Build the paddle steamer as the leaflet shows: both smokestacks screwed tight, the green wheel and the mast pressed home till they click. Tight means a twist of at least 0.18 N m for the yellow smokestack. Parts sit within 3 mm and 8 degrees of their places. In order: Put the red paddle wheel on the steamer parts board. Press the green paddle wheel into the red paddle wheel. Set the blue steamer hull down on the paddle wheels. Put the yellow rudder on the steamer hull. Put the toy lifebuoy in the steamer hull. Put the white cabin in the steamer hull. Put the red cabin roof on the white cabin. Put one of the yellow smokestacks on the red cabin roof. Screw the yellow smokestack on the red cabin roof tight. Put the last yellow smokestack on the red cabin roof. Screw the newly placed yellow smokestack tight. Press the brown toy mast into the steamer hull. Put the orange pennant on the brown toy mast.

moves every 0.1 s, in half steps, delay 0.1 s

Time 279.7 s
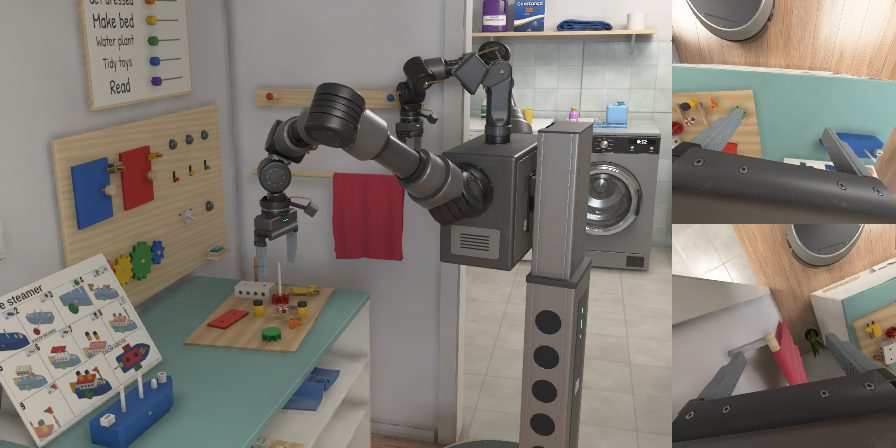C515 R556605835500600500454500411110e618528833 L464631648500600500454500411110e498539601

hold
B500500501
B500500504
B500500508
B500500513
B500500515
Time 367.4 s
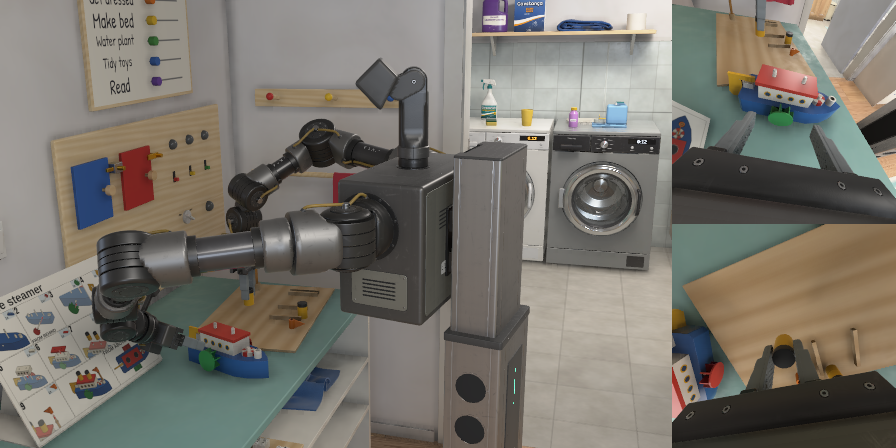C515 R436673717500600500525500597026e487572735 L412671640551553568580500440077e410594548

R485484447498430500500
R485484447500430500500
R485482445500430500500
R485482443500430500500
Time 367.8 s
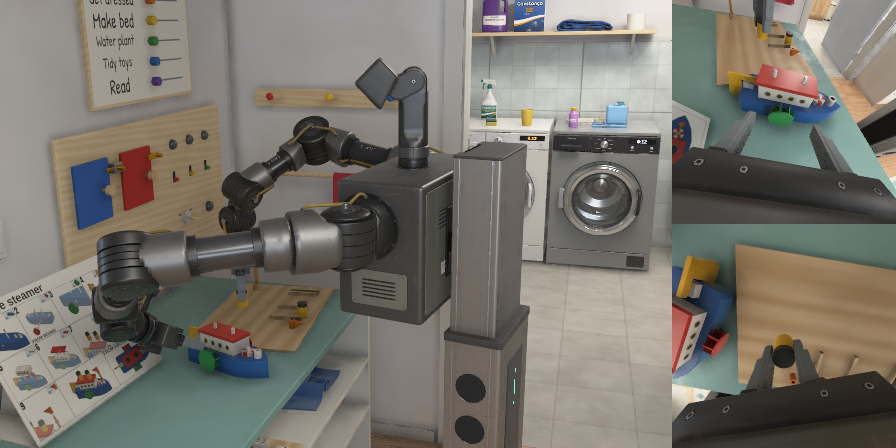C515 R433670706500600500479500598026e484570729 L412671640551553568580500440077e410594548

R485482445500430500500
R485482445500428500500e484488459
R485484447500428500500
R485484447498430500500
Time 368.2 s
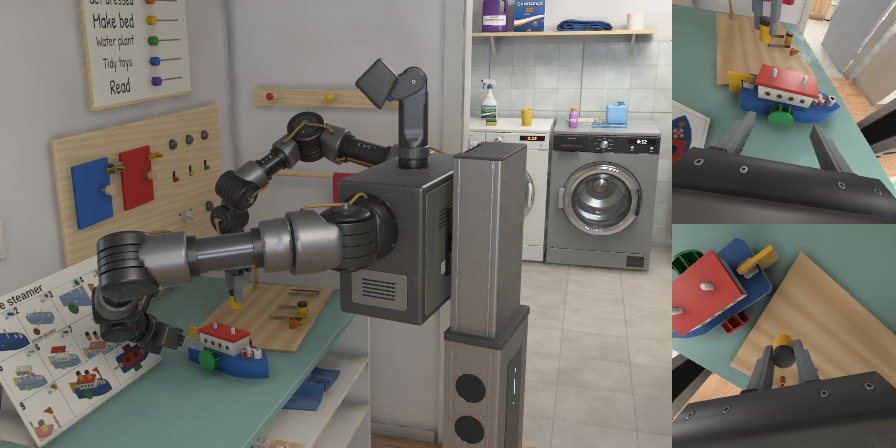C515 R430666695500600500436500577026e480566720 L412671640551553568580500440077e410594548

R485482445498430500500
R485482445500430500500e488486455
R485482445500430500500e486492453
R485484447500430500500e486500457
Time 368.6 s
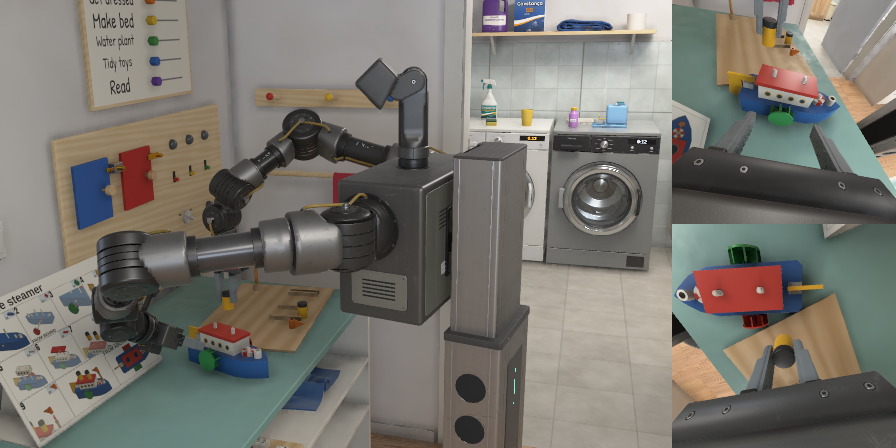C515 R427663685500600500408501539026e477563711 L412671640551553568580500440077e410594548

R485484445500430500500e490498459
R485484445500430500500e490502457
R485482445500430500500e489498451
R487486447500432500500e491496451
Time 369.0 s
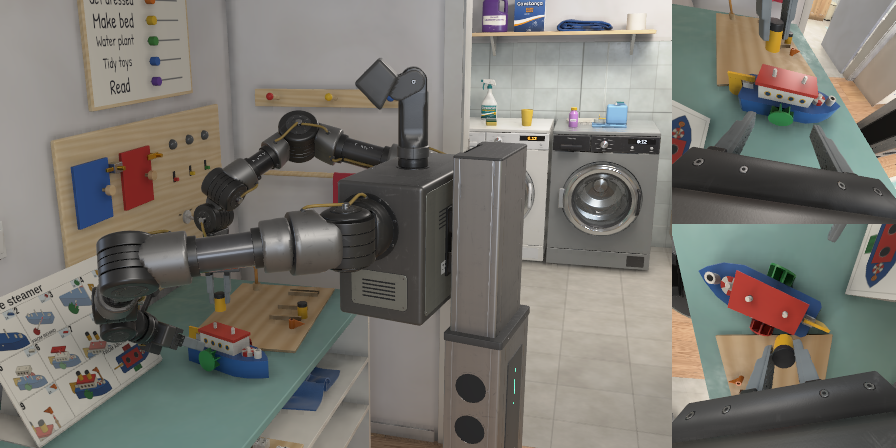C515 R425661676501600500400501499026e475563702 L412671640551553568580500440077e410594548

R490508459500446500500
R494530474500464500500
R497530488
hold
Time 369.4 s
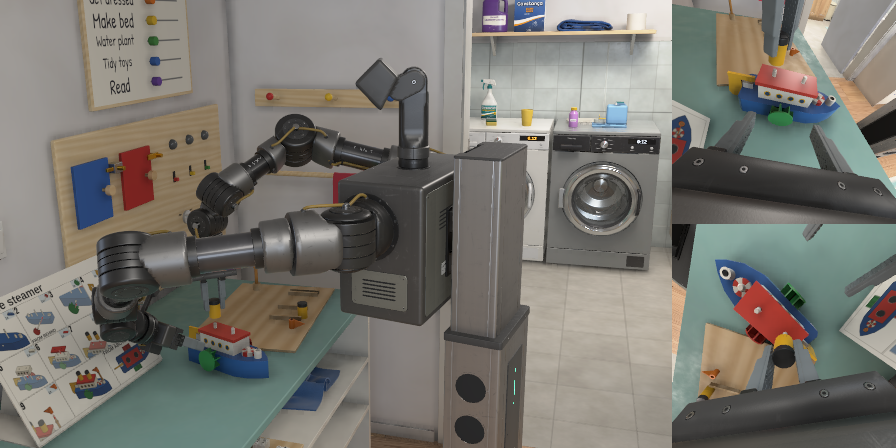C515 R423662667501600500408501461026e473564694 L412671640551553568580500440077e410594548

hold
hold
hold
R500500500500498500500
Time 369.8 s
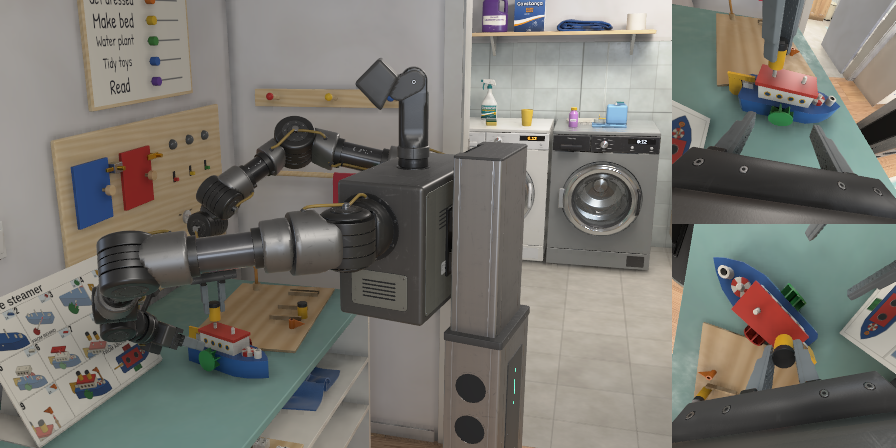C515 R422663667501600500408501461026e473565694 L412671640551553568580500440077e410594548

R500502500
R500506498500500502500
R502510498
R502512498
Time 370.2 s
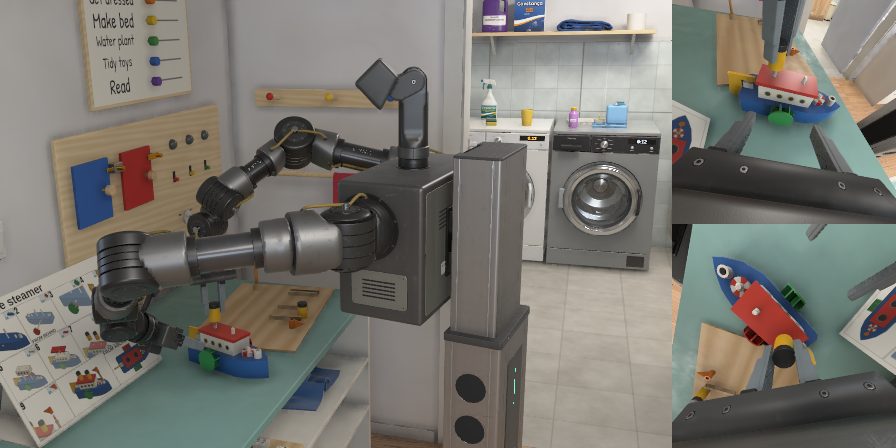C515 R422664667500600500408501460026e473566694 L412671640551553568580500440077e410594548

R500512500
R500512500
R500512500
R500512500
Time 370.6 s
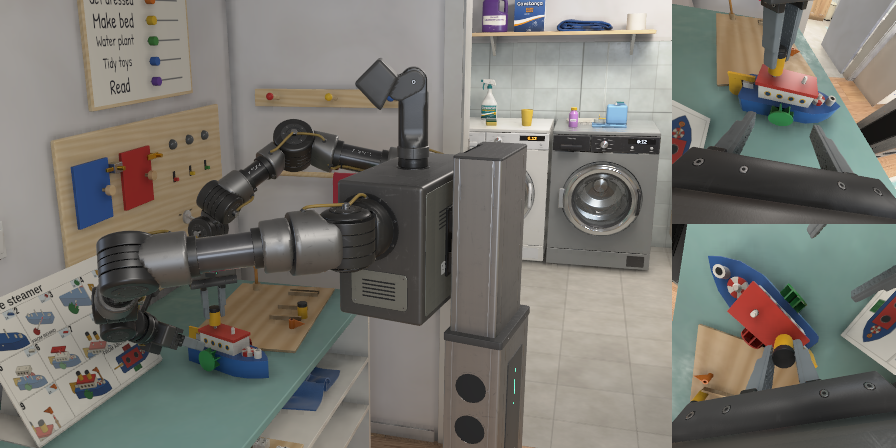C515 R422666667500600500408500461026e472567694 L412671640551553568580500440077e410594548

R500510500
R500512502
R502512502
hold
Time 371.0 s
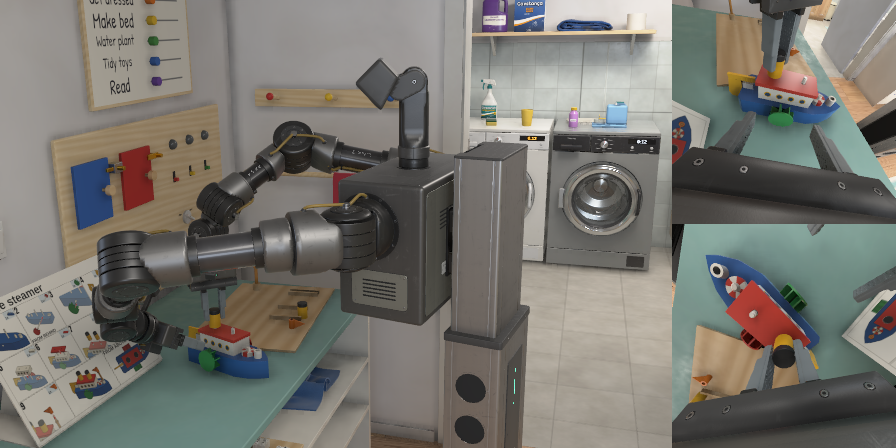C515 R422667667500600500408500461026e472568693 L412671640551553568580500440077e410594548

R500500500
hold
hold
hold
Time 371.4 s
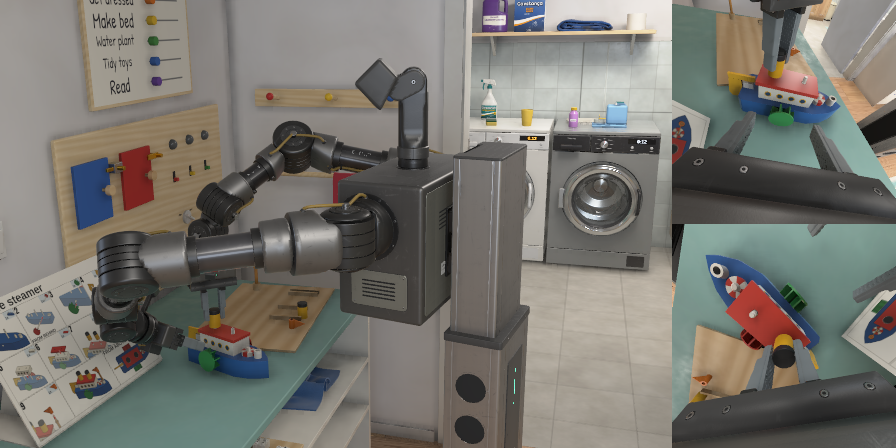C515 R422667667500600500408500461026e472568693 L412671640551553568580500440077e410594548

hold
hold
R502502500500548500500e498524516 L509524513500500500497
R502502500500598500500 L520550524500500500496
R500502502500628500500 L527564532
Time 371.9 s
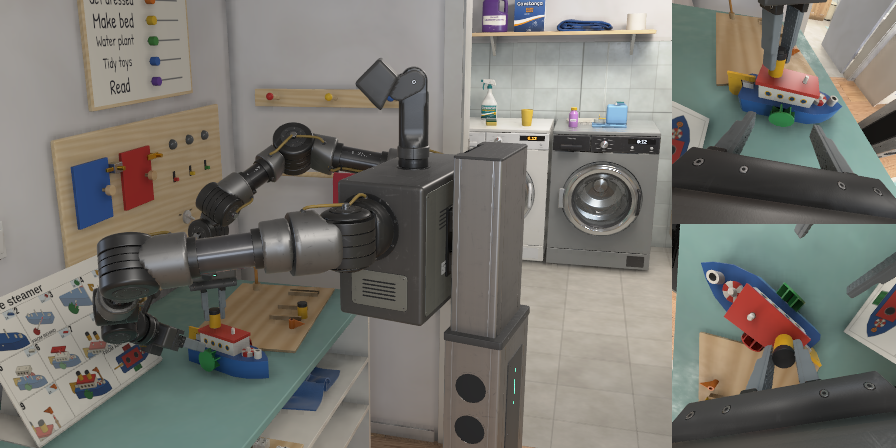C515 R423667666500600500402500478026e472569694 L413673642551553568580500440077e410595548

R498502502500626500500 L523558530500498502500
R500502500500600500500 L518540524
R500500500500472500500 L495488492500500500500
hold
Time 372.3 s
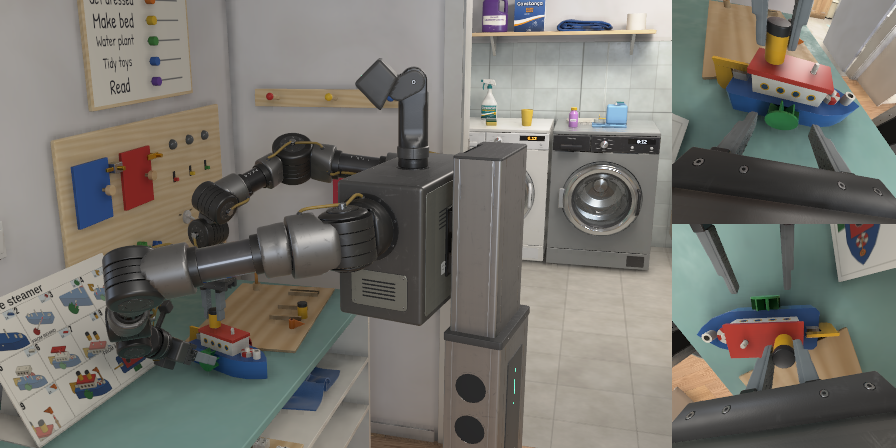C515 R422667667500600500411500546026e471576698 L417683647550554568580500440073e410603554

hold
hold
hold
R500500500500500500513
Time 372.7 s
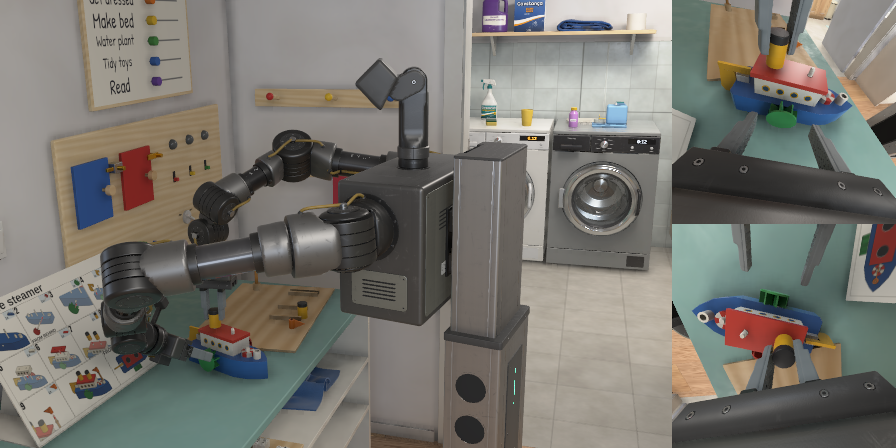C515 R422667667500600500402500519026e471574697 L416679645551553568580500440073e410600552

hold
hold
hold
R500498502500490500500
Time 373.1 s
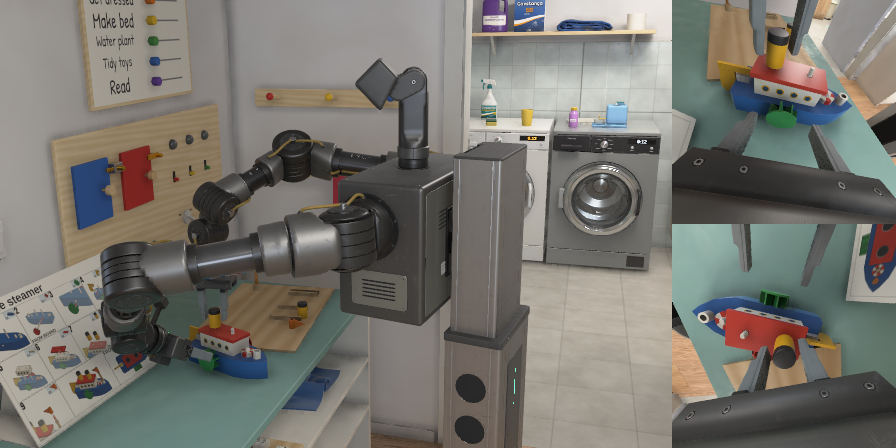C515 R422667667500600500402500519039e471574697 L416679645551553568580500440073e410600552

R500498502500460500500
R500500500500428500500
R500500498500410500500
R500500500500410500500
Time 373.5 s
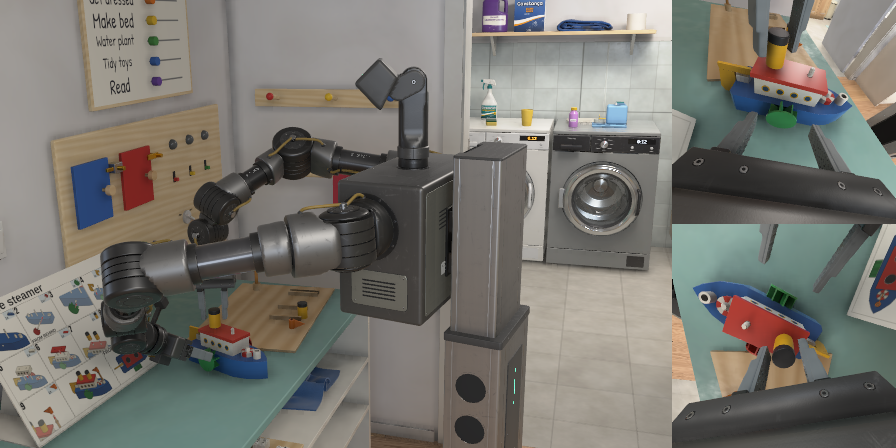C515 R422668667500600500401500488039e472572696 L416679645551553568580500440073e409600552

R500498500500408500500
R500500500500420500460
R500500500500448500500
hold
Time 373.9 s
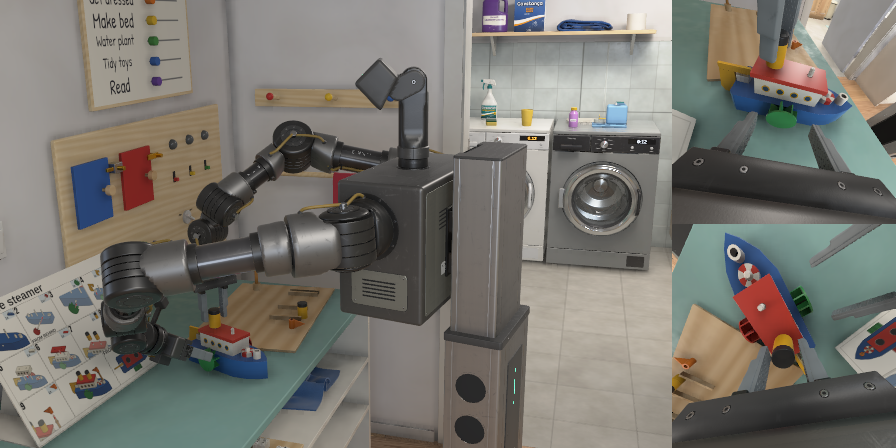C515 R422667667500600501423501436037e472568693 L416679645551553568580500440073e410600552

hold
hold
hold
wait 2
R500498502500548500500
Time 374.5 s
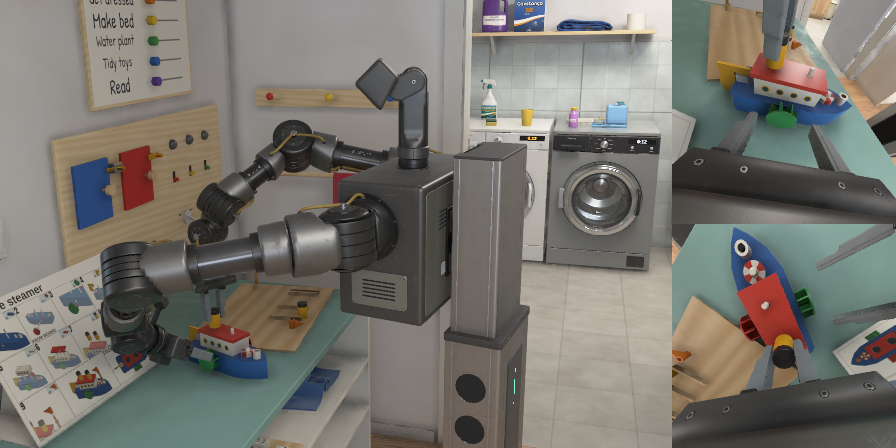C515 R422667667500600500425500434026e472568693 L416679645551553568580500440073e410600552

R500498502500596500500
R500498500500626500500
R502500498500628500500
R502500498500628500500
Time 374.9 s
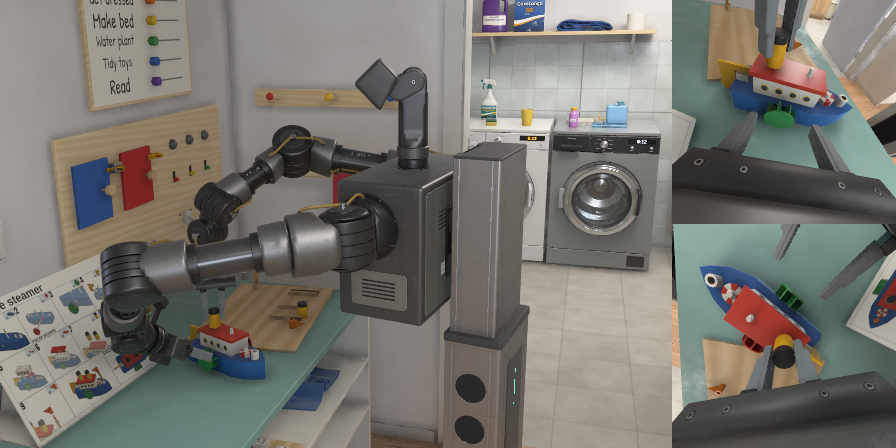C515 R422667667501600500402501478026e472571695 L416680645551553568580500440073e410600552

R502500500500628500500
R500498500500630500500
R500500500500630500500e499520508
R500498500500630500500e501506506
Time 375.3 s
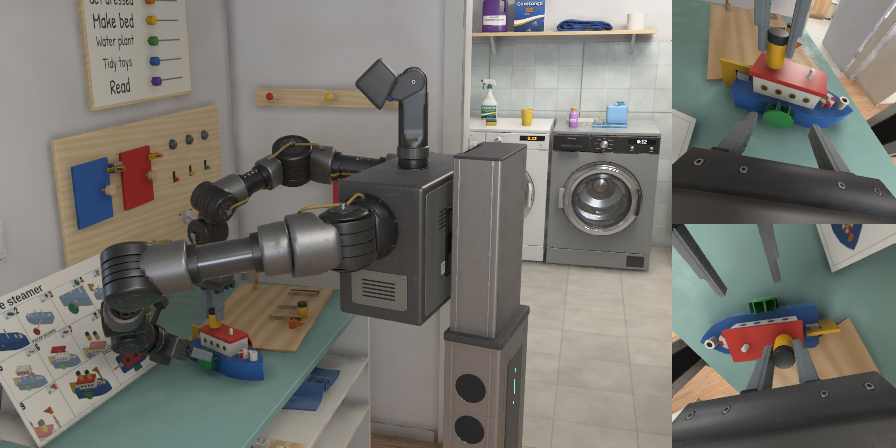C515 R422668667501600500420501560026e471577698 L416679645551553568580500440073e410600552

R502498498500630500500
R502498498500630500500e500502502
R500500500500630500500e500498498 L500498500
R500498500500630500500e500496498
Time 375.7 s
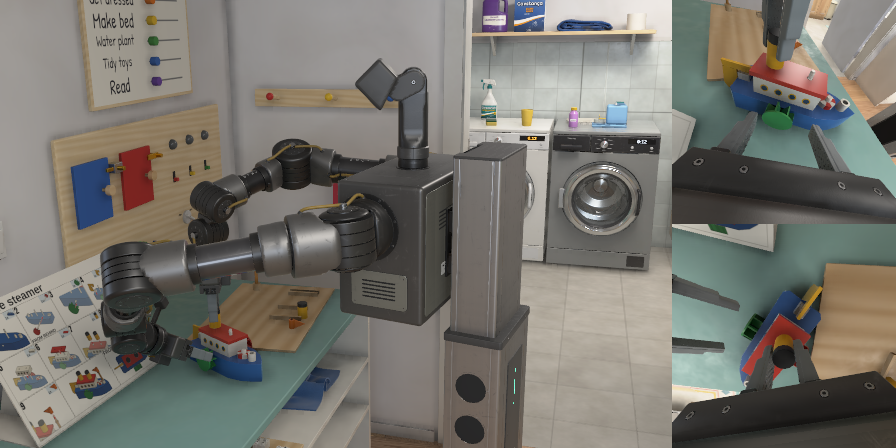C515 R422668667500600499504501600026e471579699 L416679645551553568580500440073e410600552

R500498500500630500500e500502502
R500500500500628500500e500500500
R500498500500628500500e500498498
R502500500500630500500e500500500
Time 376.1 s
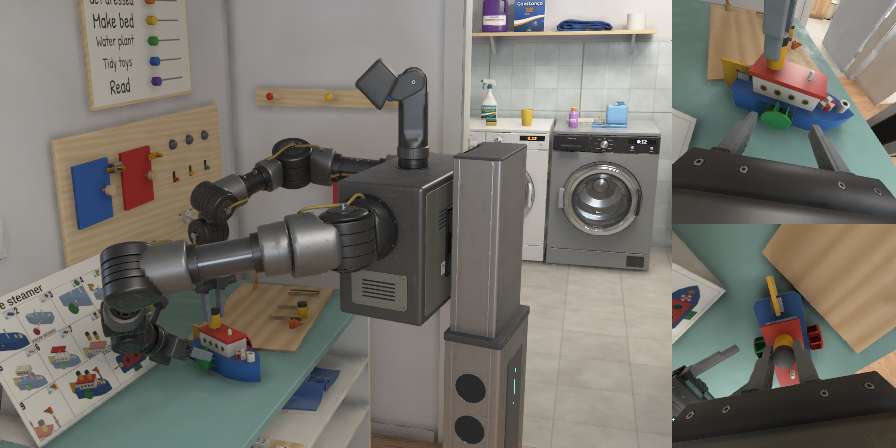C515 R422668667500600500579501562026e471579699 L416679645551553568580500440073e409600552

R502500500500630500500e500500500
R500500500500630500500e500498498
R500500500500630500500e500498498
R500498500500628500500e500500498
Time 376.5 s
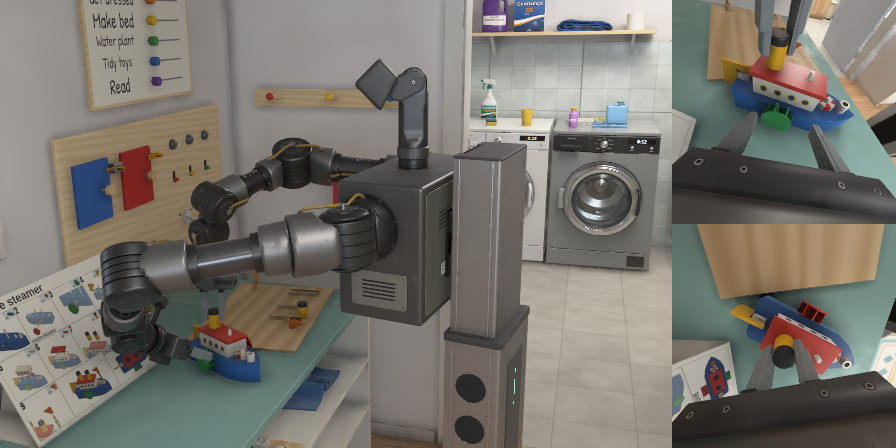C515 R422668667499600500598501480026e471579699 L416679645551553568580500440073e409600552

R500498500500630500500e500500500
R500498500500632500500e500498498
R500498500500630500500e500500500
R502498500500630500500e500502500
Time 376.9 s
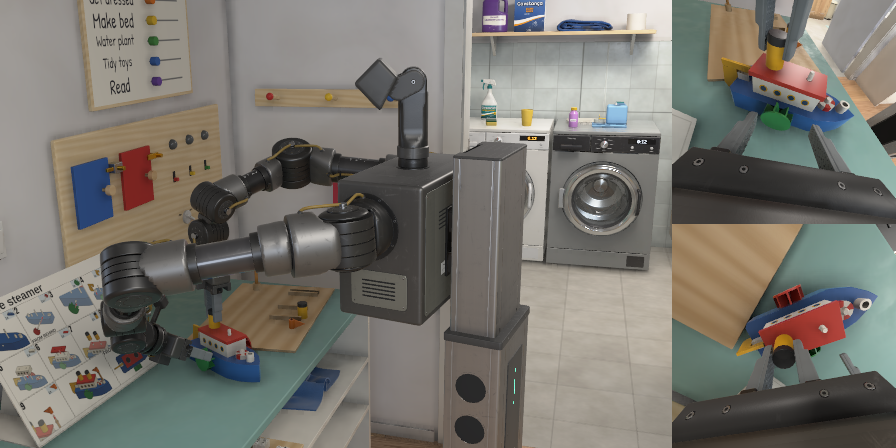C515 R422668667500600500558501418026e471579698 L415679645551553568580500440073e409600552

R500498500500622500500
R500498500500580500500
R500498502498536500500
R502498500498508500500
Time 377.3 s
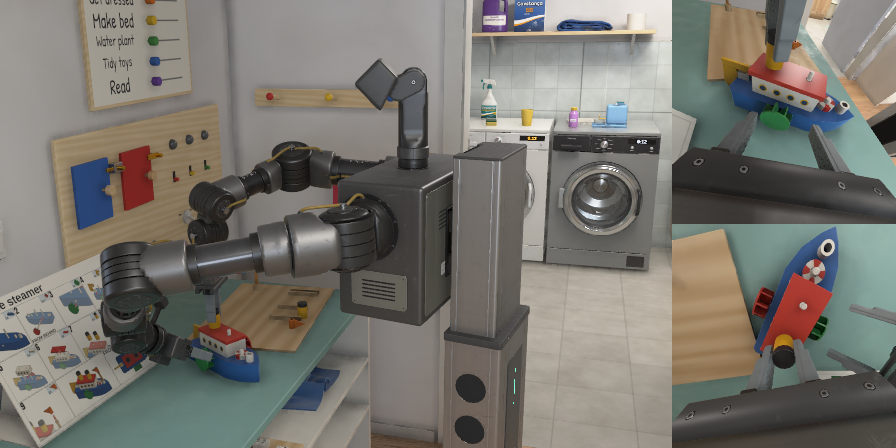C515 R422668667500600501485501401026e471581698 L416679645551553568580500440073e409600552

hold
hold
hold
hold
